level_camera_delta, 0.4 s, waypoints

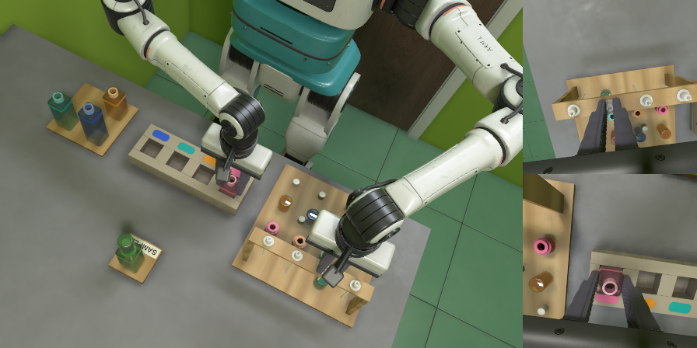R 57 948 466, 0 100 0, -90 0 44, 38. L 234 856 258, 0 100 0, -90 0 44, 11. Base. Camera 1008, 11 88 46, 99 -13 0

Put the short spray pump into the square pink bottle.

R500498500500500500515 L500498500500500500498 B500500500
